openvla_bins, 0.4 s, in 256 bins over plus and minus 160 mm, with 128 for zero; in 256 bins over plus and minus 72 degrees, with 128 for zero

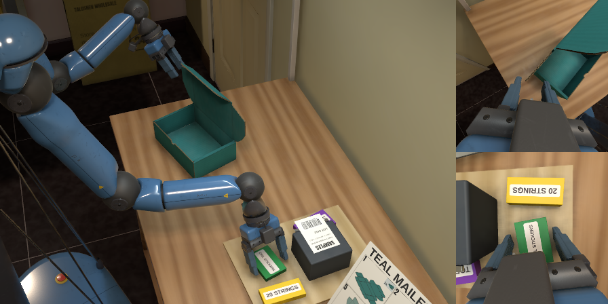R 107 289 1589, 24 91 35, -86 37 -36, 83. L -165 -266 1946, 52 74 42, -37 64 -67, 44. Base. Camera 1331, -2 -73 -69

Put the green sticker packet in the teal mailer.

128 128 128 128 128 128 168 128 128 128 128 128 128 119 128 128 128
